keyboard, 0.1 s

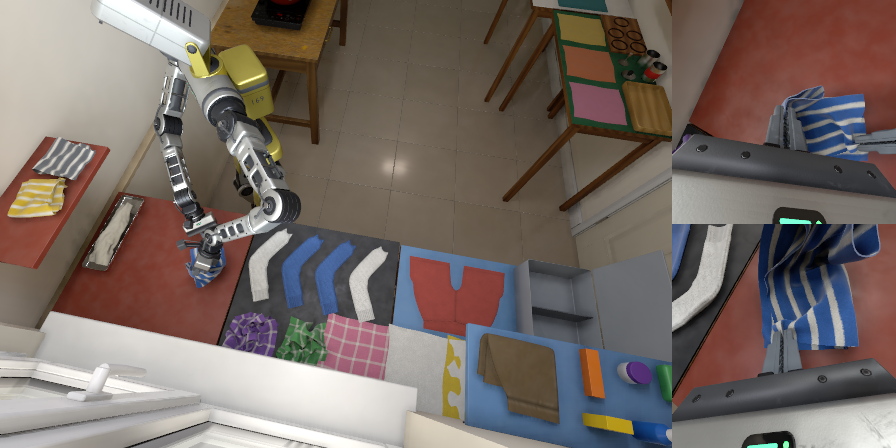R -456 1180 476, 33 73 -59, -90 6 -44, 3. L -465 1099 347, -54 78 -31, -4 35 94, 4. Base. Camera 1980, 2 90 44, 100 -2 0

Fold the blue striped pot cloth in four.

R> z2 L> a5 f3 s5 i2 q1
